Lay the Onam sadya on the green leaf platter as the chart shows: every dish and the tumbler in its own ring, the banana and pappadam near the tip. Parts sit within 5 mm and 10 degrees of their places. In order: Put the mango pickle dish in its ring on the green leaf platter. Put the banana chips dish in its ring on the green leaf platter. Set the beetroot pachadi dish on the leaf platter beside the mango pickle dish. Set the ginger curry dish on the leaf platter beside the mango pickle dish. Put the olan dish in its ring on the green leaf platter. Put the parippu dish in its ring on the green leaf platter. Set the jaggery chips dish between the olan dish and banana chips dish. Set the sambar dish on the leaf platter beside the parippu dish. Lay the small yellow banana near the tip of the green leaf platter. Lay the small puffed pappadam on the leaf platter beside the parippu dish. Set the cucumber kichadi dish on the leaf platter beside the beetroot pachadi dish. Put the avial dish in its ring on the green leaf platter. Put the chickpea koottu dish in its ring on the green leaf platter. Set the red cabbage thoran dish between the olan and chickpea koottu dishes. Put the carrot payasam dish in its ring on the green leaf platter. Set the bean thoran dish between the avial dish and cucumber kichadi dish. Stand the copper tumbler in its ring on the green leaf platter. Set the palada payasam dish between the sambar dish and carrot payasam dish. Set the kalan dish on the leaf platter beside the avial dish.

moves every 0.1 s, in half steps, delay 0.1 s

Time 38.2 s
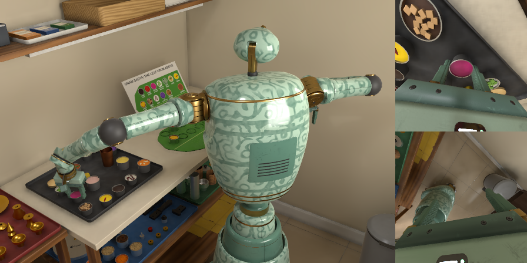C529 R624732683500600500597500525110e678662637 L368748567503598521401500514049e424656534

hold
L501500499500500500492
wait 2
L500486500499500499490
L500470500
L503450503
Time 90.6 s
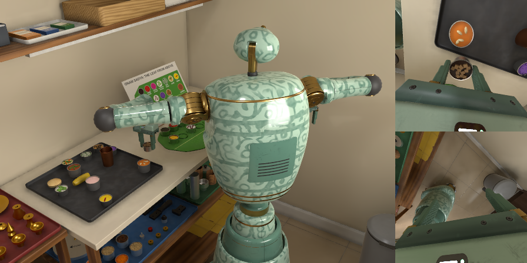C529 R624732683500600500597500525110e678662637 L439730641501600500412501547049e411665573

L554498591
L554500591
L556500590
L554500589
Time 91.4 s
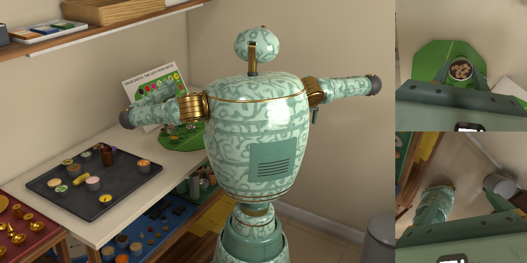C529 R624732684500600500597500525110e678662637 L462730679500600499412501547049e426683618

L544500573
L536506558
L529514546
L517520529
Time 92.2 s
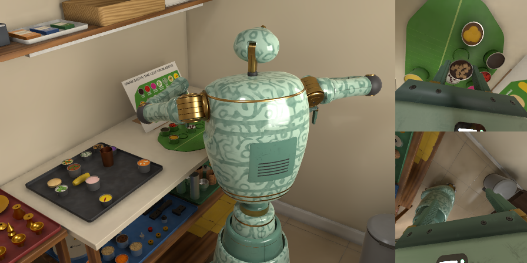C529 R624732683500600500597500525110e678662637 L471734695500600500412500547049e438686631

hold
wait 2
L500512500
L500528500
L499542499
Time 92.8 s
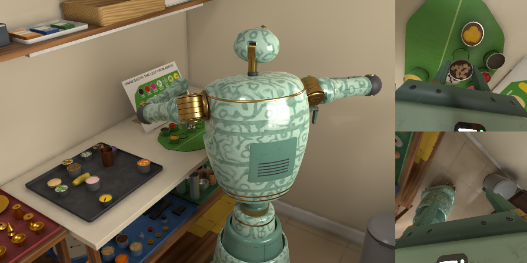C529 R624732683500600500597500525110e678662637 L471737695500600500412500547049e439688631

L501550499
L501544499
L501528499
L499516499
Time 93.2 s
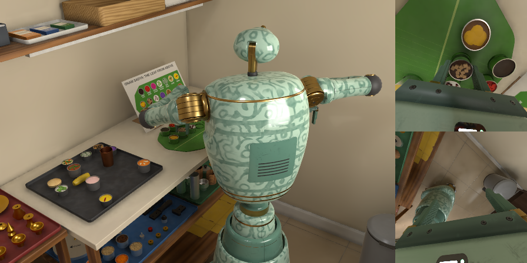C529 R624732684500600500597500525110e678662637 L471746695500600499412501547049e441692630

L499506499500500500514
hold
L501500499
hold
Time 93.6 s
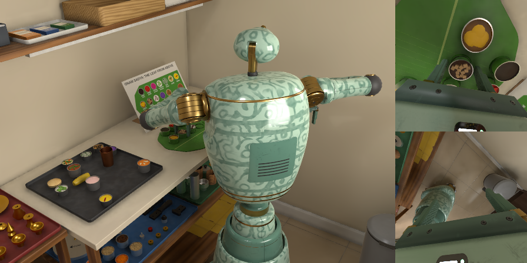C529 R624732683500600500597500525110e678662637 L471748695500600499412500547063e441693629

hold
hold
L500486500
L500470500501500501500
L499450499
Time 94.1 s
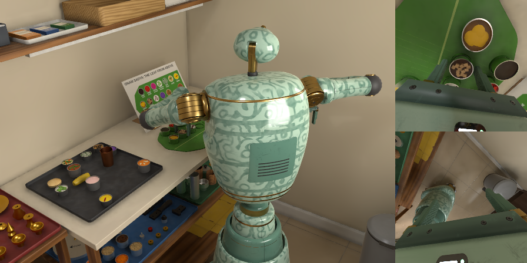C529 R624732684500600500597500525110e678662637 L471745695500600500412500547063e440691630

L496434499
L487428493500498500500
L477432484500496500507
L461448472501496499500
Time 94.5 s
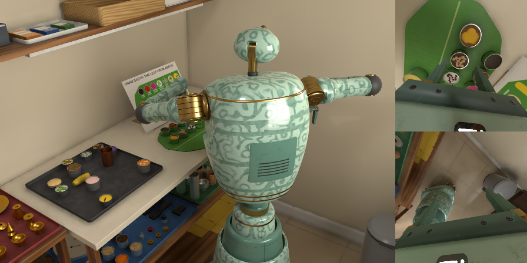C529 R624732684500600500597500525110e678662637 L468730693500600501411499545070e435683629

L445468460501494499500
L429484450501492499500
L417496442503490497500
L413500438503488497500e450498416
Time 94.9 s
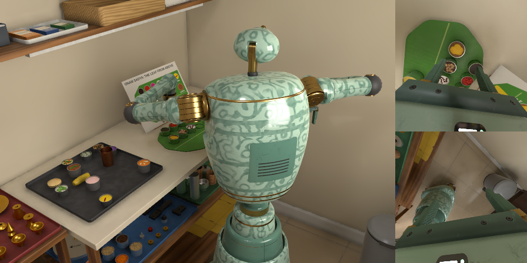C529 R624732684500600500597500525110e678662637 L454726683501600503408500540070e423680616

L411500440503488497500
L413500441503488497500
L411500440504488498500
L413500438503490500500
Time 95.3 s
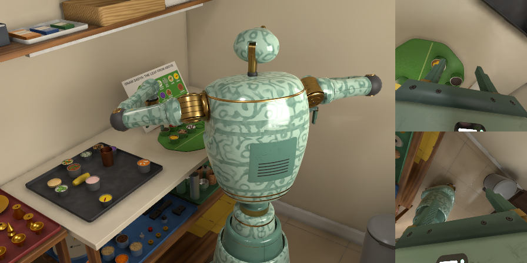C529 R624732683500600500597500525110e678662637 L434726670502600507405500532070e415677596

L411500437503490500500
L414500439504488498500
L414500439504488498500
L414500439504490498500
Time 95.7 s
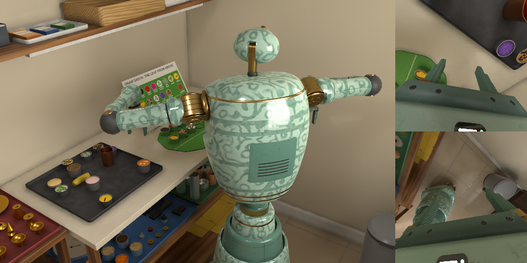C529 R624732683500600500597500525110e678662637 L415726656502599510403500523070e411669578

L411498440503490500500
L414498439503488500500
L413500438504488498500
L413500438504490498500
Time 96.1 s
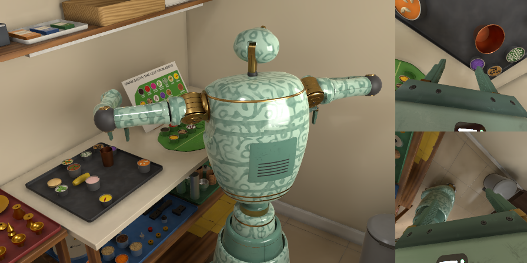C529 R624732683500600500597500525110e678662637 L393726641502599514401500514070e411659566

L413500438503488500500
L413498441504488501500
L413498441506490500500
L414500439504490501500
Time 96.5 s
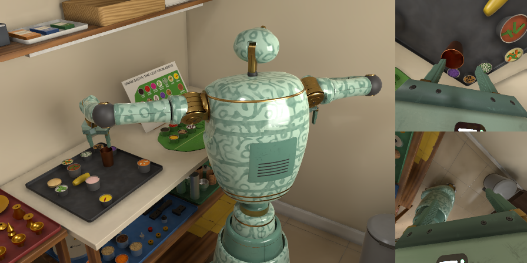C529 R624732683500600500597500525110e678662637 L376725629502598517400500507070e412653561

L416500441503488500500
L420500445503488500500
L430504452504490501500
L445516462
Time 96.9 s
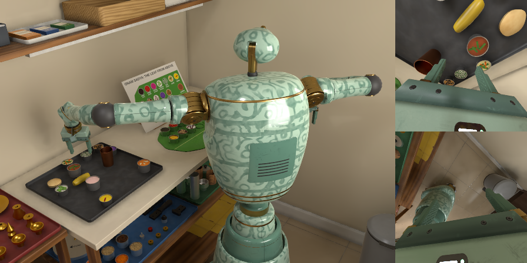C529 R624732683500600500597500525110e678662637 L358726617500598520400500499070e412654561

L462526473501496501500
L478528485
L491524495
L499514499
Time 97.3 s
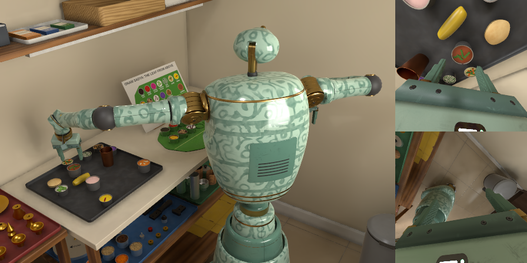C529 R624732683500600500597500525110e678662637 L352731613500598521400500497070e411658564

hold
hold
hold
hold
L501512499
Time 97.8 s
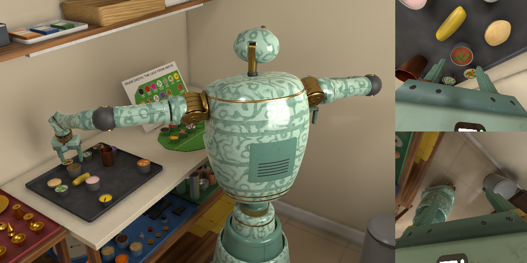C529 R624732683500600500597500525110e678662637 L352732613499598521400500497070e411658564

L503526497
L503542497
L501548499
L501542499
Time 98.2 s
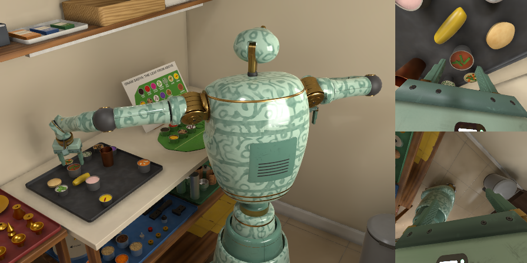C529 R624732683500600500597500525110e678662637 L353739613499598521400500497070e411662566

L501528499
L500514500
L500506500
hold
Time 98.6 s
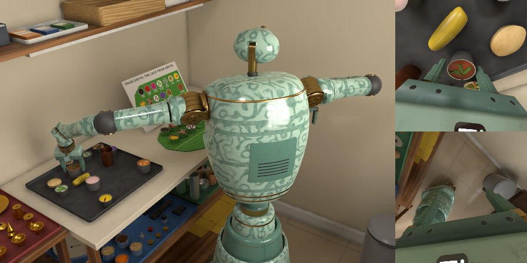C529 R624732683500600500597500525110e678662637 L353745613499598521400500497070e411664567

hold
L500500500500500500481
hold
hold
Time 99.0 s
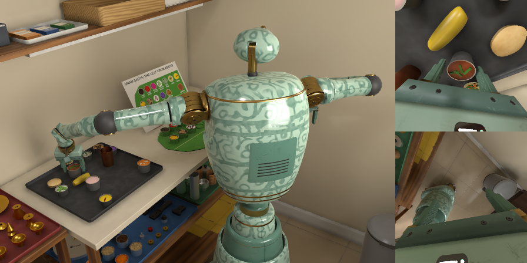C529 R624732683500600500597500525110e678662637 L353745613499598521400500497056e411664568

hold
hold
L501498499500500500493
L501498499500500500504
hold
L500498500
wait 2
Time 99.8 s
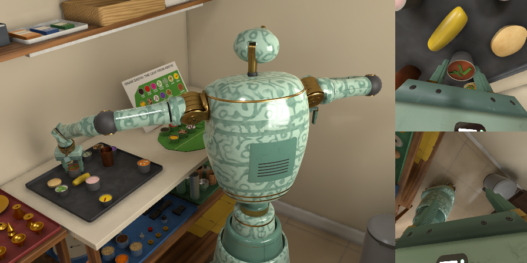C529 R624732683500600500597500525110e678662637 L353745613499598521400500497056e411664567

L500484500500500500490
L500468500
L500446500
L503428500
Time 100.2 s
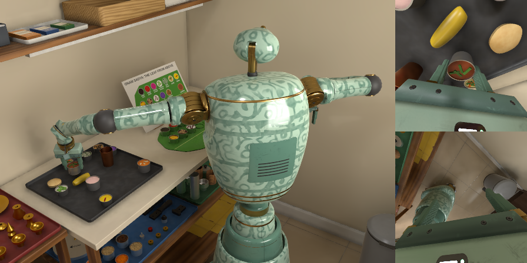C529 R624732683500600500597500525110e678662637 L353738613499598521400500497056e411661565

L507418504
L517420511
L535438521501502499500
L552458532
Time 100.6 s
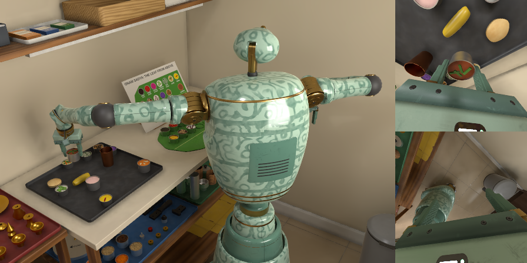C529 R624732683500600500597500525110e678662637 L357722615499598521400500498056e412652560

L572478543500504500500e506482479
L588492552500506500500e504486487
L594498557501506499500
L594500557500506497500
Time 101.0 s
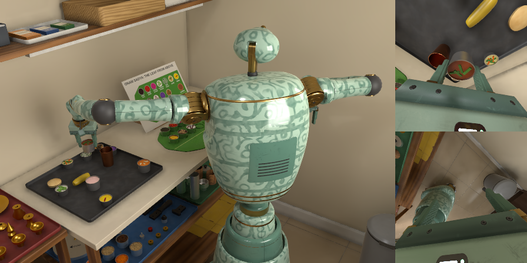C529 R624732683500600500597500525110e678662637 L375720626499598521400499501056e414647557

L596500559500506497500
L596500559501506499500
L595498556501506499500
L594498557501506499500
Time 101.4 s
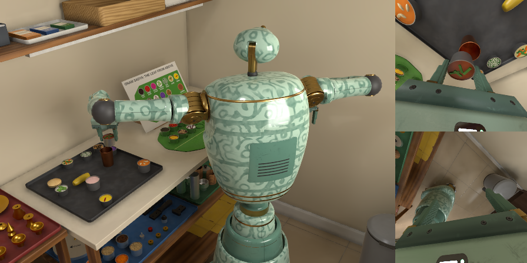C529 R624732683500600500597500525110e678662637 L398720641501598521400500506056e413650560

L596498559500506500500
L594498557500506500500
L594498557501506499500
L596498559501506499500
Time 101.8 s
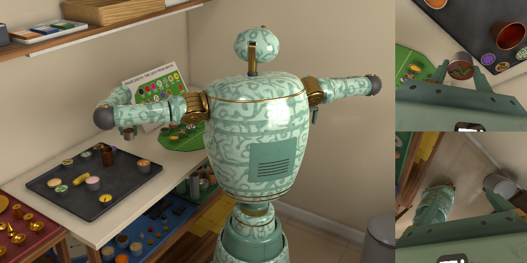C529 R624732683500600500597500525110e678662637 L417720652502598521400500510056e411661569

L594498557500506500500
L593498556500506500500e509558579
L594498557500506500500e513546586
L594498557501506499500e520542587
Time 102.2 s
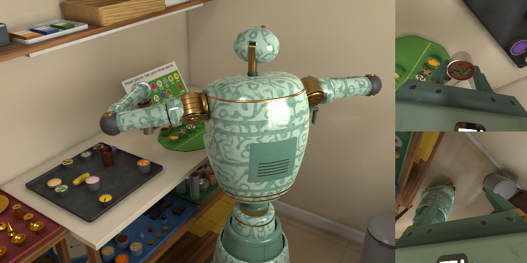C529 R624732683500600500597500525110e678662637 L437720665503598520401500514056e412674586

L594498557501506499500
L593498556
L595498556501506501500
L595498556501506501500
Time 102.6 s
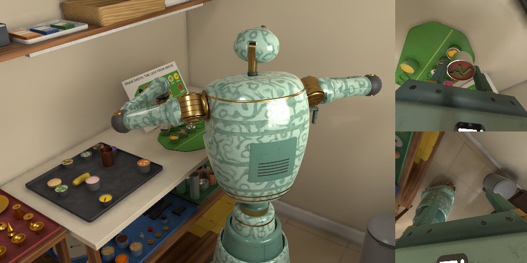C529 R624732683500600500597500525110e678662637 L458720678504598520402500518056e420682607

L594498557501506499500
L593498556501506499500
L594498555501506499500e564512581
L594498555501506499500e569510575
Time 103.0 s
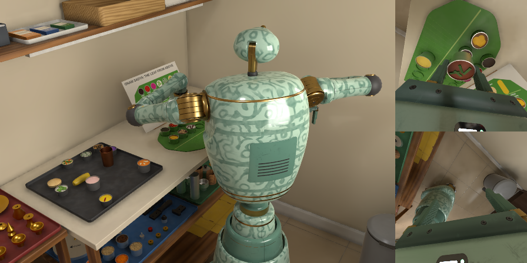C529 R624732683500600500597500525110e678662637 L479720691505598520403500522056e432684626

L593498556503506500500e575504572
L594496557503506500500e579500568
L593498556501504499500e583498561
L591498555501504499500e588496555
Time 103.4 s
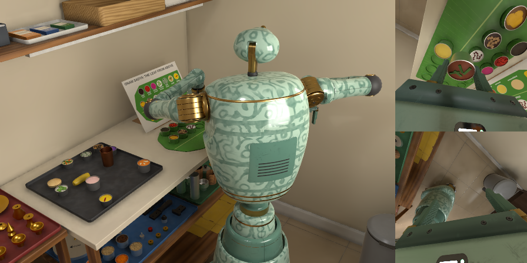C529 R624732684500600500597500525110e678662637 L500720704505598520403500526056e450684641

L590498553501506499500
L585500549501506499500
L569510540503504500500
L552522532503504500500
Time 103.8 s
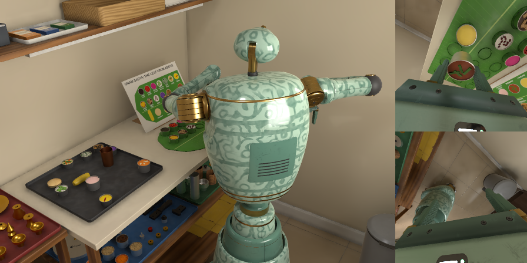C529 R624732684500600500597500525110e678662637 L520721715506598520405500530056e469682650

L530536520
L516546509
L506542503
L500530500
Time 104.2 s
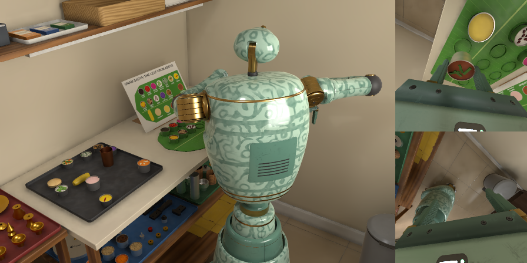C529 R624732684500600500597500525110e678662637 L523729718506598520405500531056e476686650

L499514499
hold
L499500499
hold
hold
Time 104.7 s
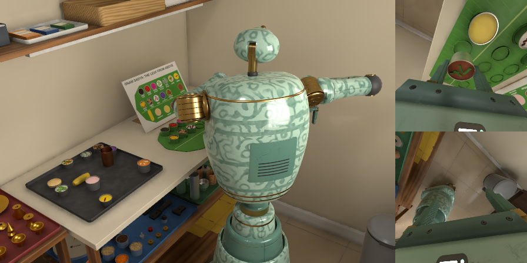C529 R624732684500600500597500525110e678662637 L523732718506598520405500531056e476687650

hold
L499512499
L500528500
L500544500
L500552500
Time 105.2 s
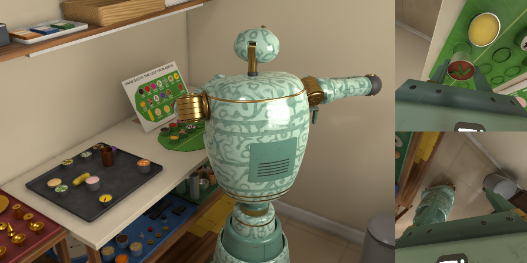C529 R624732684500600500597500525110e678662637 L523738718506598520405500531056e477689649

L500546497
L500530497
L499516499
L500506500500500500514
